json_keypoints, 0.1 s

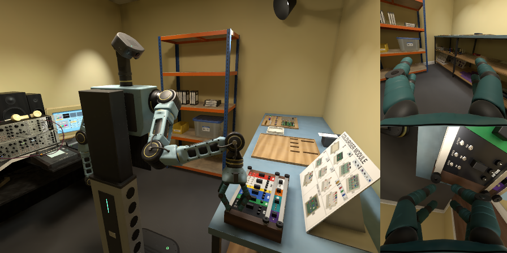R -127 -602 949, -24 -8 -97, 33 -94 0, 26, tips 19 -21 131, 19 21 131, -19 20 131, -19 -20 131. L 204 261 733, 83 -54 10, -55 -83 4, 112, tips 19 66 131, 19 -66 131, -19 -66 131, -19 66 131. Base. Camera -698 -720 1401, 86 42 -28, 44 -90 -2
{"right": {"points": [-98.1, -591.8, 1064.8, -134.0, -580.2, 948.6, -119.1, -623.2, 948.7], "thumb": [18.5, -20.7, 131.1], "index": [18.6, 21.1, 130.8], "middle": [-18.6, 20.4, 130.6], "ring": [-18.6, -20.4, 130.7]}, "left": {"points": [104.5, 326.3, 720.8, 168.3, 206.1, 735.1, 240.6, 316.1, 730.1], "thumb": [18.6, 66.1, 131.1], "index": [18.6, -66.0, 131.1], "middle": [-18.6, -66.0, 131.1], "ring": [-18.6, 66.1, 131.0]}, "base": [0.0, 0.0, 0.000]}

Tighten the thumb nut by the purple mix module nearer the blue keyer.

{"right": {"points": [-103.2, -652.9, 1071.3, -141.6, -649.2, 955.4, -118.0, -688.3, 955.4], "thumb": [18.5, -20.6, 131.0], "index": [18.6, 21.4, 130.7], "middle": [-18.6, 20.6, 130.5], "ring": [-18.6, -20.6, 130.7]}, "left": {"points": [104.4, 326.1, 720.9, 168.3, 205.9, 735.2, 240.6, 315.8, 730.1]}, "base": [-0.1, 0.1, 0.000]}
